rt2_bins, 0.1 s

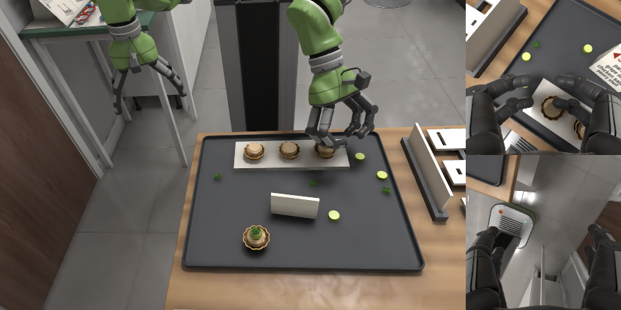R 401 -216 987, 0 0 -100, 42 -91 0, 126, tips 18 -74 147, 18 74 147, -18 74 147, -18 -74 147. L 501 214 946, 44 31 -84, 57 -82 0, 27, tips 18 22 130, 18 -21 130, -18 -21 130, -18 21 130. Base. Camera 961 86 1413, -66 -15 -73, -12 99 -10

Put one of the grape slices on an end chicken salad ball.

0 128 128 128 128 128 128 0 128 128 128 128 128 128 128 128 128 128 128 128 127 133 128 127 129 143 211 128 128 128 128 128 128 128 128 128 128 128 128 128 128 128
